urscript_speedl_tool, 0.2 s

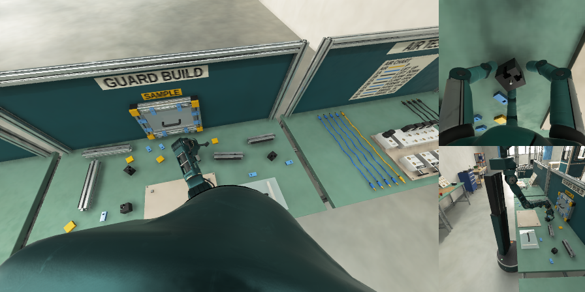R -158 810 425, 0 100 0, -32 0 -95, 60, tips 0 -38 153, 33 19 153, -33 19 153. Base. Camera 841, 0 85 53, 100 0 0

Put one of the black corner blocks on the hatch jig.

speedl(in_tool([0.000, 0.000, 0.000, 0.00, 0.00, 0.00]), a=5)
rq_move(175)
set_thumb([0.000, 0.043, 0.004])
set_index([-0.038, -0.025, 0.000])
set_middle([0.038, -0.025, 0.000])
set_base([0.000, 0.000, 0.00])
